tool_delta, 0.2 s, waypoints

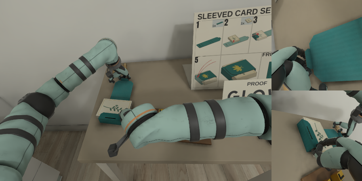R -64 411 234, -4 100 5, -39 -6 92, 0, tips 28 66 80, 24 92 102, 5 34 54. L -131 428 492, -46 89 4, -80 -39 -45, 28, tips 13 -11 90, 13 -67 91, 5 -37 62. Base. Head 22 30. Camera 439, -7 70 71, 99 10 0

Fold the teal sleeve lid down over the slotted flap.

R501499503501500500500t500499501i499496502m500500500 L502506495500502500499t500500500i500500500m500500500 B500500500
